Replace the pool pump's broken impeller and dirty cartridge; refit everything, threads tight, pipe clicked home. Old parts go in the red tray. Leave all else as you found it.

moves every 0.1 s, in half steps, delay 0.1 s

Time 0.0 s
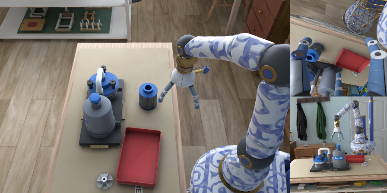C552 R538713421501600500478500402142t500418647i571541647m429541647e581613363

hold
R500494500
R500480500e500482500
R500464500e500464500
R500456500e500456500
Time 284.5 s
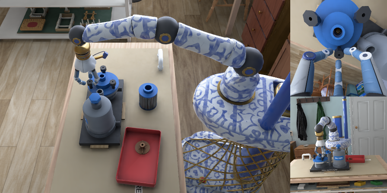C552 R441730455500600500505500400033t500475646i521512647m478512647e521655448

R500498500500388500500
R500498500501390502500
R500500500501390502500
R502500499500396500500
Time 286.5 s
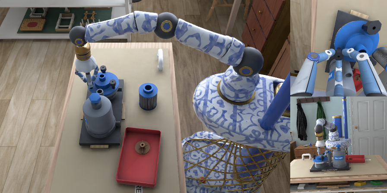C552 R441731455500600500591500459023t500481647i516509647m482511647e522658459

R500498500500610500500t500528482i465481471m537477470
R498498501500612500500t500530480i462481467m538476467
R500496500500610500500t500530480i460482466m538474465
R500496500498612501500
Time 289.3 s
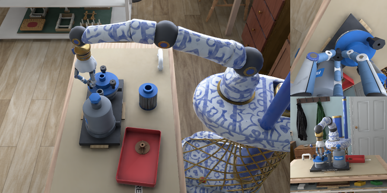C552 R441732456500600500600500508020t500483645i511510645m480507647e521656443

R504500499499538498500e497512465
R503500497500534500500e489526440
R500498494502520499500i465482469m544480464
R501496496
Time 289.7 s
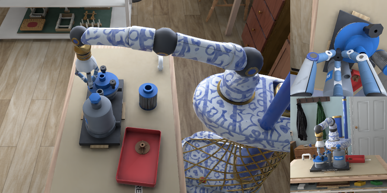C552 R441732456500600499598500479020t500483645i512510645m480508647e520658436

hold
hold
hold
hold
R501498496t499527483i467483472m540480468
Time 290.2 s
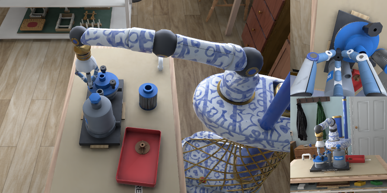C552 R441732456500600500598500478020t500483645i512510645m480509647e520659435

R501498496501496502500t500513494i483492490m521490489
Rt500499500i499500500m500500501
Ri500501500m499500500
R499494496t500499500i500501500m499500500
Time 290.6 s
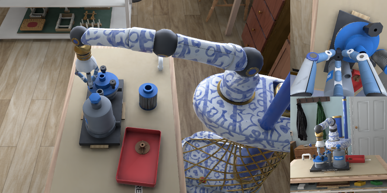C552 R441732456499600500598500479023t500481646i514510646m480509648e520658435

R499490496502494499500t500499499i500501499m498500499
R501492497502468499500t500497500i501502499m497501500
R502496499500440500500t500493500i506503499m497503500e498500501
R500500500500416500500i508503500m498503500
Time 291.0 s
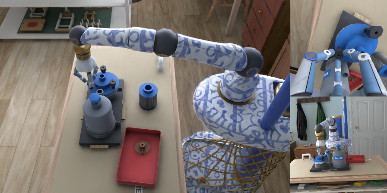C552 R441730455500600500600500496028t500478646i516512646m477510647e520658435

R500500500500398500500t500497500i506501500m500503499
R501498502500390500500t500499500
R500498500500388500500
R500500500500390500500
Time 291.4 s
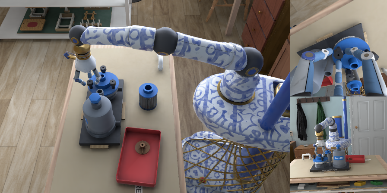C552 R441730456500600500574500568037t500474646i523514646m477513646e520658436

R500500500501390502500
R500498500501388502500
R503498501500390500500
R500500500500390500500
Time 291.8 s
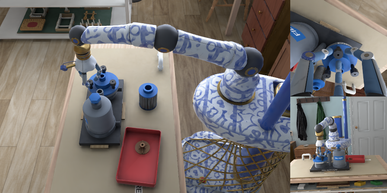C552 R441730456500600500498500600037t500473646i523514646m477513646e520656438

R500500500500390500500
R500498500501388502500
R500498500501388502500
R500500500502388499500
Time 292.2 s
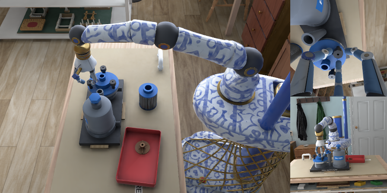C552 R441730455499600500424500564037t500473646i523514646m477513646e521655441

R500500500502390499500
R502500499500390500500e499498504
R502498499500390500500
R500500500500388500500
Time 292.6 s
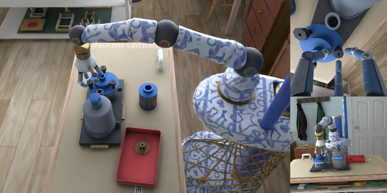C552 R441730455500600500401500486037t500473646i523514646m477513646e521655443

R500500500500392500500
R500500500500406500500
R500498500503426501500
R500498500501456502500
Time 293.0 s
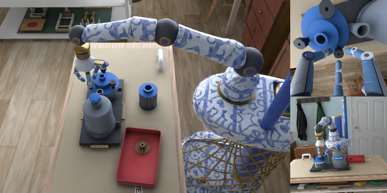C552 R441730456500600500438500421037t500473646i523514646m477513646e521655445

R500498500500486500500
hold
hold
R502506499t500501500i499499500m502499500
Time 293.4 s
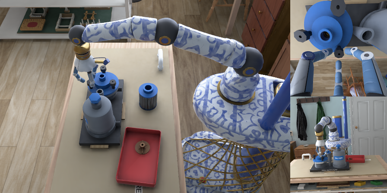C552 R441730456500600500449500414037t500473646i523514646m477513646e521655446

R503512497500502500500t500504500i497498500m504498500
R501508497
Rt500504500i497498500m504498500
Rt500504500i497498500m504498500
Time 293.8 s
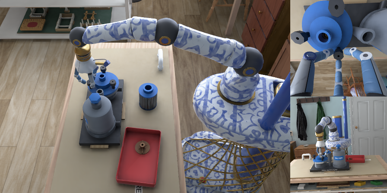C552 R441732455500600500448500415030t500477646i520512646m480511646e521655446

R500498500i497498500m504498500
Rt500504500i497498500m504498500
Rt500499500i501500500m500499500
Rt500512495i485491492m516491491
R500500500500504500500t500524486i470483479m530483478
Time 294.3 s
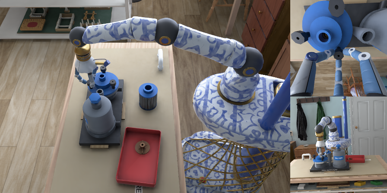C552 R441731455500600500448500415026t500479646i519511647m482510647e521655446

R500500500500518500500t500532479i462478468m538478466
R500498500500536500500i464479469m536478468
R500496500500548500500
R500496500500552500500
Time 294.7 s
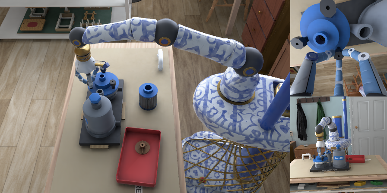C552 R441732455500600500429500430020t500482645i516510645m486510645e521655445

R502496499500556500500
R502496499498556501500
R500496500498554501500
R500496500500556500500
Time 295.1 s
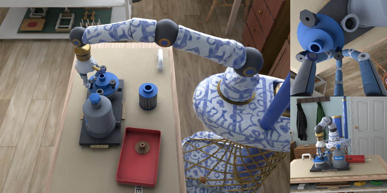C552 R441732455500600500408500460020t500482645i516510645m486510645e521655444

R502496499500556500500
R502496499500554500500
R500496500500554500500t500530481m534476469
R499496498500556500500
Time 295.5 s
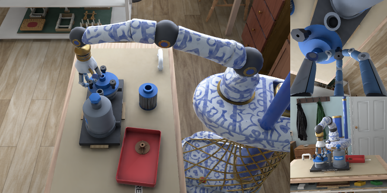C552 R441732455500600500400500502020t500482645i517509645m486511645e521655443

R499498498500556500500
R501498497500556500500
R501496497498556501500
R499496498498556501500i462481469m531474469
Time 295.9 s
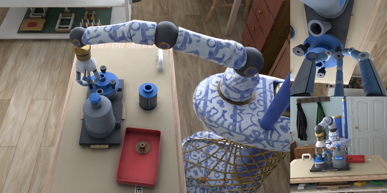C552 R441732456500600500410500543020t500482645i518508645m487512645e521655442

R499498498500556500500
R499496496500554500500i461483469m529472470
R499496496500542500500
R499498496500528500500i460485469m528471470
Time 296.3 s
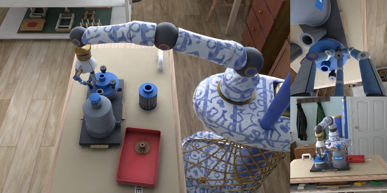C552 R442732456500600500436500577020t500482645i519506645m489512645e521656440

R500500500500498500500
hold
Rt501530480m528470470
hold
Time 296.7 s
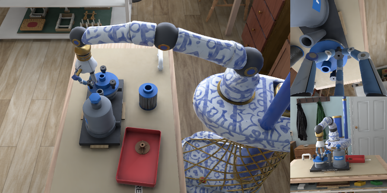C552 R442732456500600500435500576020t500481645i518507645m488511645e521656441

R499500498500502500500
Rt501528483i464484472m528473472
Rt500513494i481493491m513485491
R499498498500502500500t500499500i499500500m500500501
Ri500501500m499500500
R499500498500502500500t500499500i501501500m499500500
R502496499t500499500i501501500m499500499
R502490499t500497500i503502500m497501499
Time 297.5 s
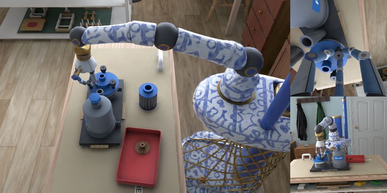C552 R442732456500600500436500577025t500479646i520508646m486513646e521656441

R500480500t500489500i508507500m487504500
R500472500t500487500i510509500m481506500
R503460495500510500500t500490501m486504501
R506444487500528500500m493502501
